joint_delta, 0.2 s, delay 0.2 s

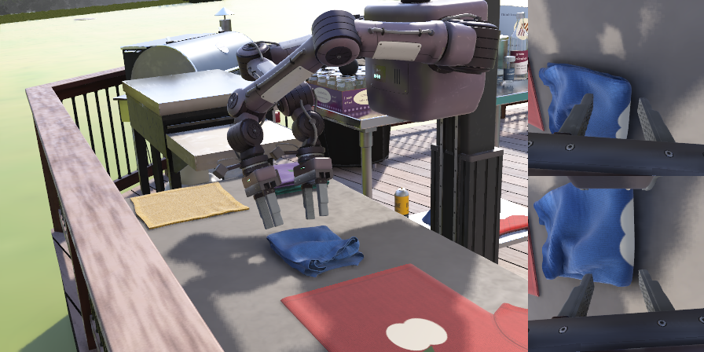R joints 82 23 -103 112 -51 -20 168, 388 74 859, 15 43 -89, 8 -91 -42, 55. L joints 101 -11 -134 66 -79 26 -20, 500 74 861, -8 42 -90, -1 -91 -42, 55. Torso joints 719. Base. Camera 987 1262 1375, -35 -89 -30, -92 39 -7

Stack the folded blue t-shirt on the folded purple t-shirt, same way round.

R486494492489513490487500 L485500494495508491503500 B500500500
